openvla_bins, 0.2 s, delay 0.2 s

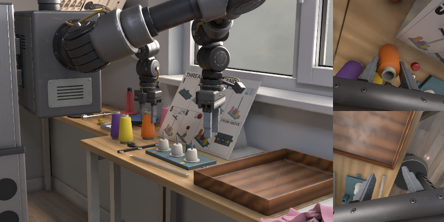R 129 57 1353, 0 98 19, -39 18 -90, 60. L -75 33 1910, -1 98 19, 79 12 -60, 45. Base. Camera 482, 1 -98 -19

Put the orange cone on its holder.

128 128 128 128 128 128 138 135 115 98 128 128 128 81 128 128 128
